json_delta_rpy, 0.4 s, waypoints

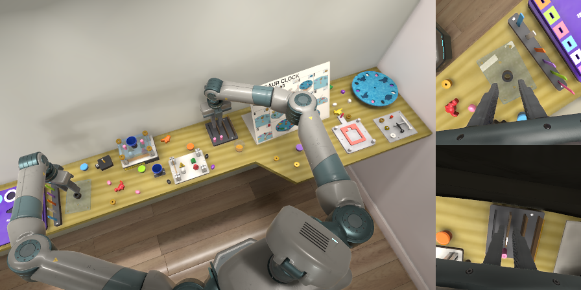R 726 -103 913, 0 0 -100, -6 -100 0, 17. L 670 586 935, 0 0 -100, 55 83 0, 42. Base. Camera 61 143 2041, 44 -16 -88, -40 -92 -3

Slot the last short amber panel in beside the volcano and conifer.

{"right": {"position": {"x": 0.5, "y": 0.2, "z": -14.2}, "rotation": {"roll": 0.3, "pitch": 0.0, "yaw": -0.1}}, "left": {"position": {"x": 0.0, "y": 0.3, "z": -0.2}, "rotation": {"roll": 0.2, "pitch": 0.0, "yaw": -0.2}}, "base": {"forward": 0.1, "left": 0.0, "turn_left": 0.0}}
